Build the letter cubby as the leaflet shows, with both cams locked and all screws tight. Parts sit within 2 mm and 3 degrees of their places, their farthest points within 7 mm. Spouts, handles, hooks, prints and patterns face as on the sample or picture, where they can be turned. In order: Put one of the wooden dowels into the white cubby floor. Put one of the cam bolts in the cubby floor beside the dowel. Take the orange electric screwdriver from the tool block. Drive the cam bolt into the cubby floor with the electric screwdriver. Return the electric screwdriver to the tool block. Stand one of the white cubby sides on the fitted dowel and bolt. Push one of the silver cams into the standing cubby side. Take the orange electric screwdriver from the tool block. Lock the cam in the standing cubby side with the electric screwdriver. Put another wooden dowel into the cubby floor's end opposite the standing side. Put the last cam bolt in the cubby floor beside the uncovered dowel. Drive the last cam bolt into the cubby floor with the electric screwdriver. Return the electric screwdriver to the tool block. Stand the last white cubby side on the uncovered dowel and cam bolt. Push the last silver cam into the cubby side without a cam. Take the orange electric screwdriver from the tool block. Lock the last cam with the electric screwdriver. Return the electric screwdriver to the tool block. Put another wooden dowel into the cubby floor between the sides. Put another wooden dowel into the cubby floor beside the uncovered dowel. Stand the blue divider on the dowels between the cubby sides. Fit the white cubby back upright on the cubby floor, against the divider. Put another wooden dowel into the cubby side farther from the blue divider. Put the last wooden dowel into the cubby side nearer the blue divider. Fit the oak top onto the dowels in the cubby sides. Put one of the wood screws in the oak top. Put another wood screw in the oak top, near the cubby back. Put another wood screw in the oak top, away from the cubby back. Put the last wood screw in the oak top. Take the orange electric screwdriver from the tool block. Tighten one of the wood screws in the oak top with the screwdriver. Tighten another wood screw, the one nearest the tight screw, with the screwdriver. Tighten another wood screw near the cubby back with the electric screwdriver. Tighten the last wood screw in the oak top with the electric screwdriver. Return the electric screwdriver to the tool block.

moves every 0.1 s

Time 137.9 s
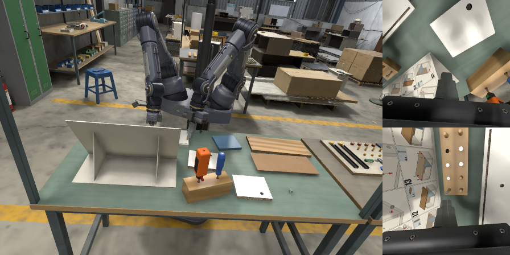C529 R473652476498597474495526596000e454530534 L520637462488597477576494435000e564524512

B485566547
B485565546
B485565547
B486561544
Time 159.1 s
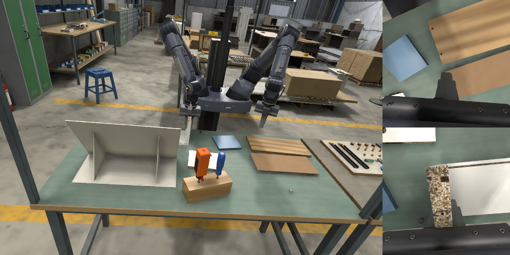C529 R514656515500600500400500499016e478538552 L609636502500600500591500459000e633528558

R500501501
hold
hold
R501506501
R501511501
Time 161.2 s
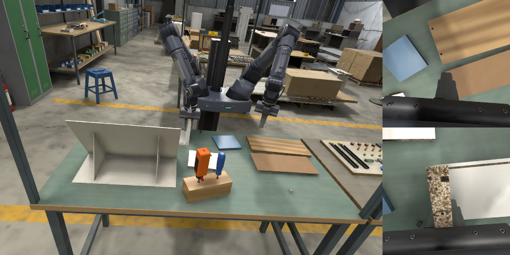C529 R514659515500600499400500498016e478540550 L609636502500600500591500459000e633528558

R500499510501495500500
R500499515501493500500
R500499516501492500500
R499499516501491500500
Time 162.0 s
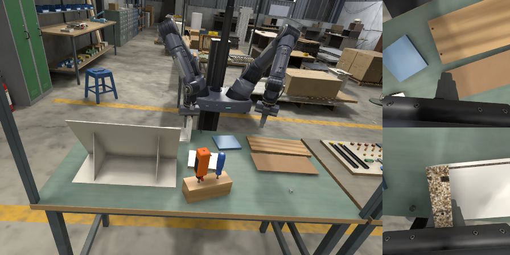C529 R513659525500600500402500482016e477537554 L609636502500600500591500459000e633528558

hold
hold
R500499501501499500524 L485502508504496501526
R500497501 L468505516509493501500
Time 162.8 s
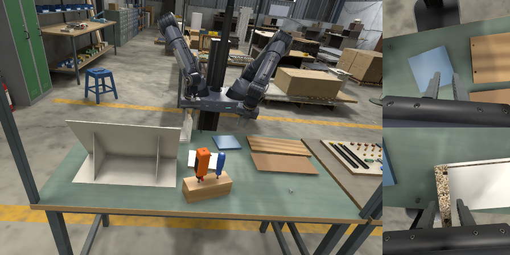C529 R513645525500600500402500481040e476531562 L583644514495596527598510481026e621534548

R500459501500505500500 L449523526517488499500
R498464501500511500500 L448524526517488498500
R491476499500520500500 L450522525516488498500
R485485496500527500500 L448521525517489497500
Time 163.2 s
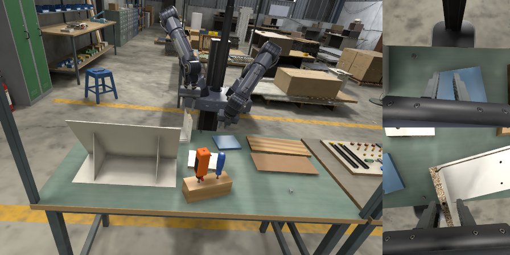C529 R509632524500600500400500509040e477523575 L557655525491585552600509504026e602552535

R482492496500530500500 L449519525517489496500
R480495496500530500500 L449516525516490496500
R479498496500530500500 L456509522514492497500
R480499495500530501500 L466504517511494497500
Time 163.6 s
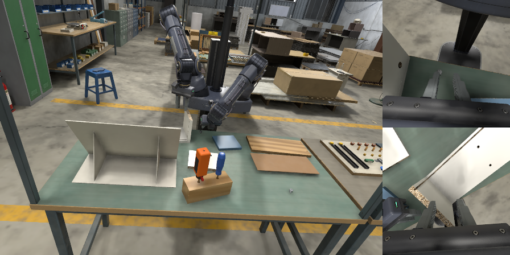C529 R501631522500600500412500548040e477522578 L539660533488573567599501517026e592563532

R480500495500531501500 L481501510506496498500
R480500496500530500500
R480500496500530500500 L501499501
R480501496500530500500
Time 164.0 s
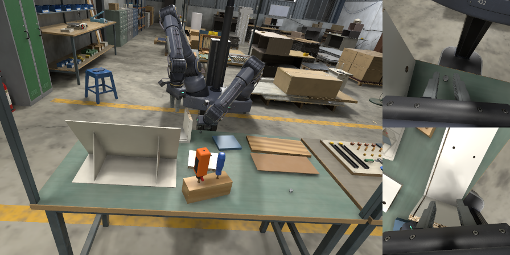C529 R492631519500600500443500582040e476522578 L535660534487571569598500519026e588566531

R480501495500530501500
R480501495500529501500
R483500496500526500500
R485500498500522500500
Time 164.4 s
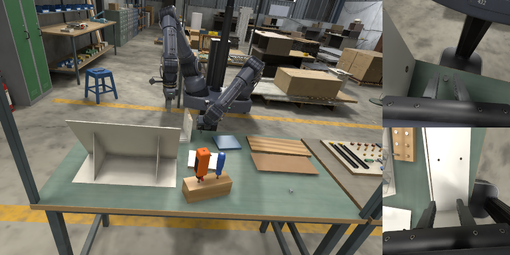C529 R484632517500600500482500598040e476523577 L535660534487571569598500519026e588566531

R492500499500512500500
hold
R501499501
R501499501499500501500
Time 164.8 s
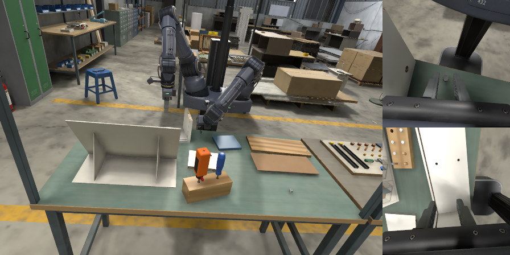C529 R482632516500600500489500599040e476523577 L535660534487571569598500519026e589566531

hold
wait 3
R502499502
hold
R502498501
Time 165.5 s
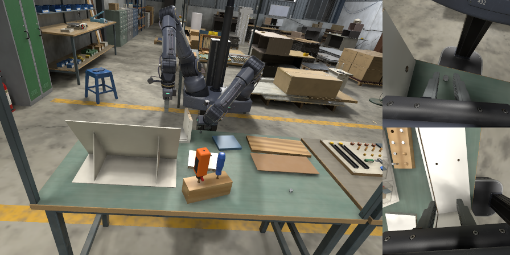C529 R482632516500600500489500599040e476523577 L535660534487571569598500519026e588566531

hold
R501499501
hold
L500504504500499500500
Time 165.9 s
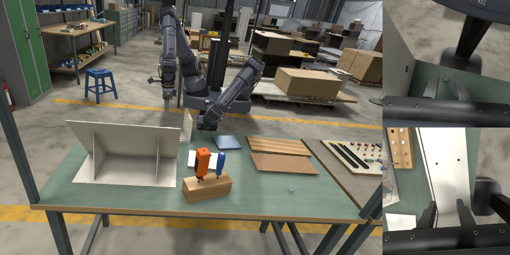C529 R482632516500600500489500599040e476523577 L535660534487571569598500519026e588566531

L500512509500498501500
L500517511500498501500
L500517510500498500500
L500515506500498500500
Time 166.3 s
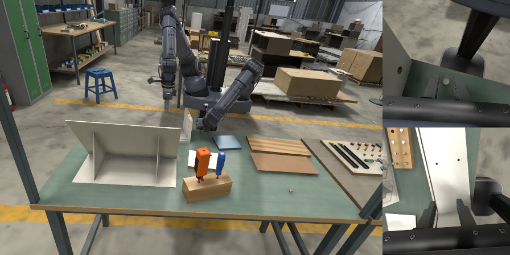C529 R482632516500600500489500599040e476523577 L535668538485571569598500522026e588569530

L501512503
L501508501
hold
hold
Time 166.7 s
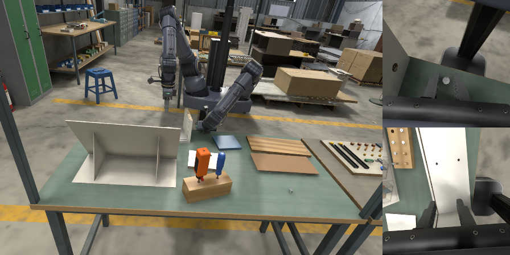C529 R482632516500600500489500599040e476523577 L535671539484571569597500523026e588572530

L501499501500500500474
hold
hold
hold
hold
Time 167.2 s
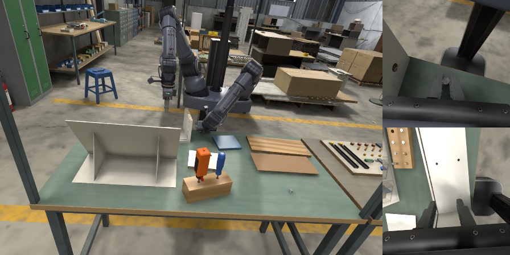C529 R482632516500600500489500599040e476523577 L535671539484571569597500523012e588572530

hold
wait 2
R502503506501509497460 L501488501
R502508511502519495500 L501478503499501502500
R502513513502526494500 L500477509494505509500
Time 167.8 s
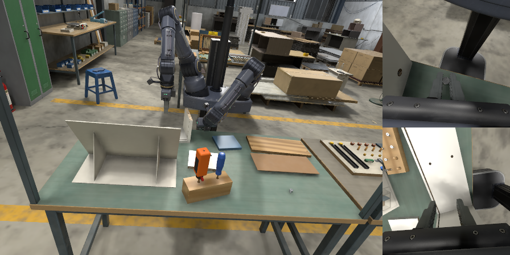C529 R483634519505600501507498600033e476523577 L535665539483571568598503521012e589568531

R503517512503528493500 L499482514489509516500
R503518511504529493500 L499483517485511519500
R503518510505529493500 L498482519483512520500
R502518510505529494500 L498481520483514520500
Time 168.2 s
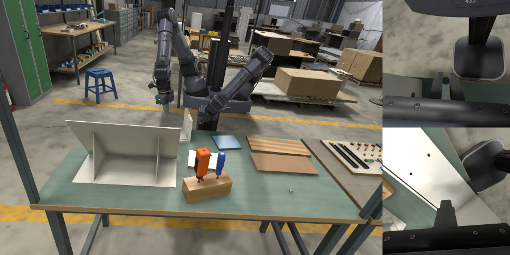C529 R483643523516599504549489587000e473526574 L533657547472580554594533500012e598554534

R503520509506529494500 L498481521482514520500
R503519508507528494500 L497482520482514518500
R503519508508528493500 L496483521481514517500
R502519508509528493500 L494484521480514517500
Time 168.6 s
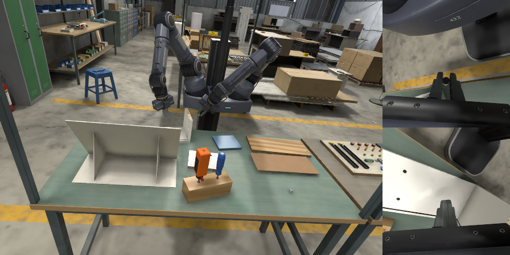C529 R484651527528596505578474556000e470530569 L531650555460584537579552468012e606544540

R502518508510528494500 L492485519480514516500
R503518508510528495500 L488493510479515515500
R502519508511527495500 L485503499478515514500
R502517507511524495500 L486510487477514513500
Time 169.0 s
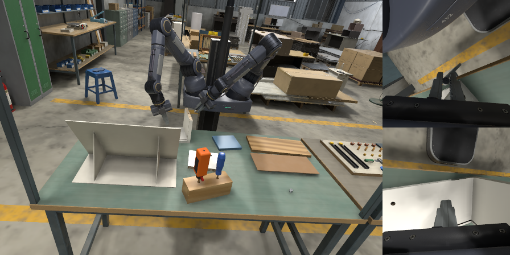C529 R485660530538592508591461515000e466536564 L525649558448583520557550435012e607540543

R502513505509519496500 L490513477477513512500
R502507503505511497500 L492513473476514511500
R502502502 L494512472475514510500
L495510472474513510500
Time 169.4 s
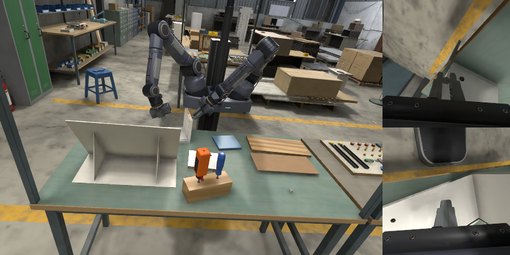C529 R485663531542590508591458500000e464540562 L522654545438578501534529410012e603543540

L496509473475512509500
L497508475478511507500
L498507480481508505500e483504500
L499503489488504503500e485500503
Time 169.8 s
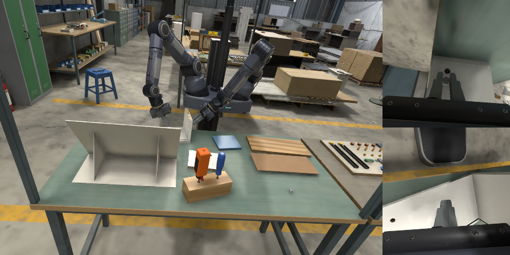C529 R485663531542590508591458500000e464540562 L521658535430571488518501402012e598547539

L500500497e493499502
L501499500500500500500
hold
hold
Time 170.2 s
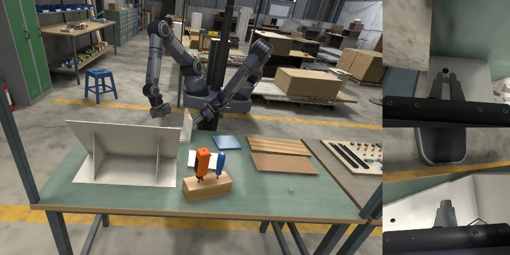C529 R485663531542590508591458500000e464540561 L521658535430570487518500402012e596546539

R500507500500500501500 L500505502
R500515500 L499511502
R500516500 L499515501
R501512501 L499513501500499499500
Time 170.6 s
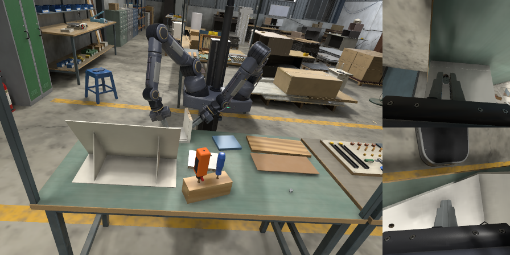C529 R485669530541591508591458500000e463543559 L520663535430571487518500402012e594550538

R501510501 L498510501
R501510501 L497506501
R501511501 L496504500
L495501499
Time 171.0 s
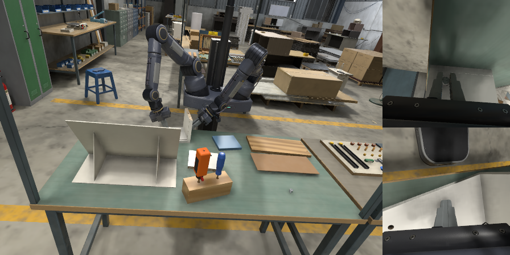C529 R485669531542591508591458500000e462545558 L518666535431571487519500402012e590552537

L495500499
L496499500
R501511501500500501500 L495499500
L495499500
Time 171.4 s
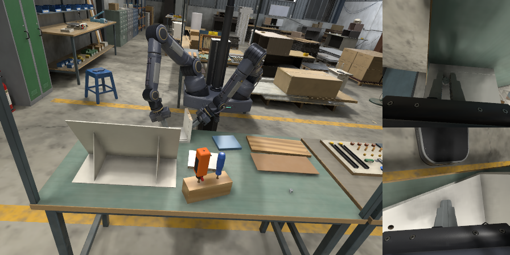C529 R485669531542591508591458501000e462545558 L516666535431571487519500402012e589553537

L497499500
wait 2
L498499501
L497499500500500500510
L498499501500500500509
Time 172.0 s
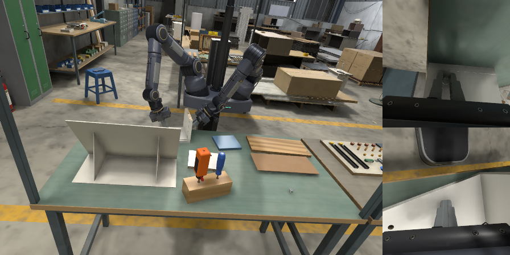C529 R485669531542591508591458501000e462545558 L516666534431571487519500402012e588553538

L499499501
hold
L501499500
L505499500
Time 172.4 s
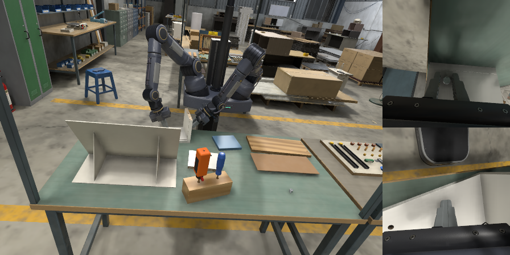C529 R485669531542591508591458501000e462545558 L515666535431571487519500402022e588553538

L508500499
L507500496
L504500492
L499499492
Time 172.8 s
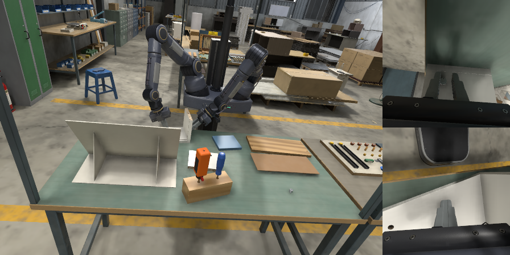C529 R485669531542591508591458501000e462545558 L518666533431571487519500402021e591553536

L496500495
L494500497
L493499498
L495499499
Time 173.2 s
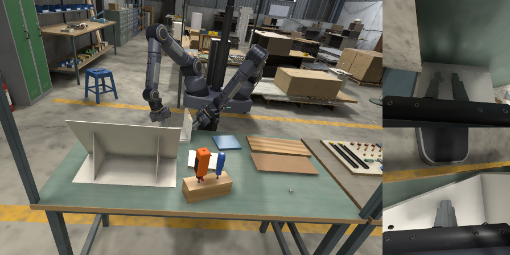C529 R485669531542591508591458501000e462545558 L516666531431571487519500402021e591554536

hold
hold
R501505501 L507496501
R502499501 L518492502501499501540
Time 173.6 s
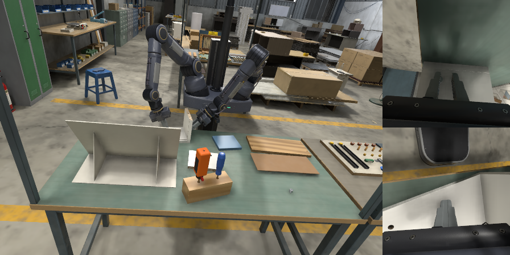C529 R485669531542591508591458501000e462544558 L518665531431571487519500402021e592553536

R502489501 L531489502505495499540
R502479501 L539484499509490497540
R501473501 L547479495513485495540
R501474502 L553477491516482494540
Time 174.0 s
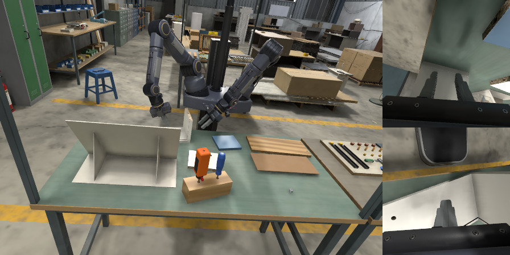C529 R485660530541591508591459500000e465539562 L536657530437577487536514408041e608545538

R501484501 L556476488517480493530
L556477487516479493500
L557476486515477493500
L557476485514477493500
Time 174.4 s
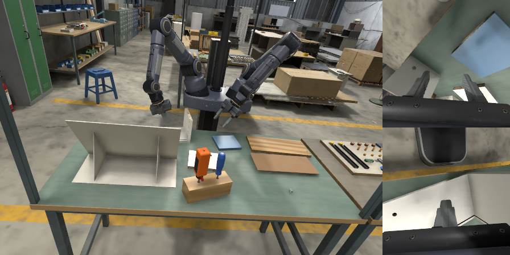C529 R485658530541591508591459500000e466536564 L560646524449585487565529430064e633536549

L556476485513478493500
L556476484513477493500
L556477485512476493500
R500499501 L557477484511475493500
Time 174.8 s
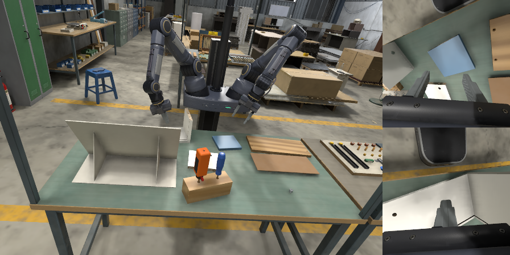C529 R485658530541591508591459500000e466536564 L585636518462592489588531464064e644528564

L556477484510476493500
L557477484509475493500
L557477483508475493500
L558477483507474493500
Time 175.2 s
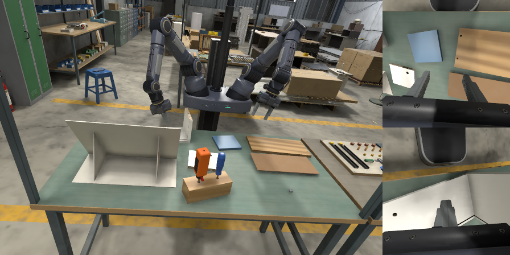C529 R485658531541591508591459500000e466536564 L610626511475596490597525503064e645522575

L558479484506474492500
L558480484505474492500
L558480483504474492500
L559480483504474492500e503503498
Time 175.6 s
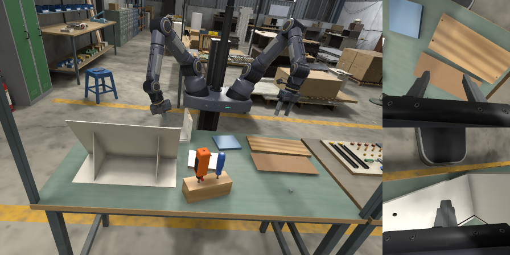C529 R485658531541591508591459500000e466536564 L635617505490599491590513542064e645521579

L559481483503474492500
L559482484501474492500
L558483484500474492500
L559485484499473492500
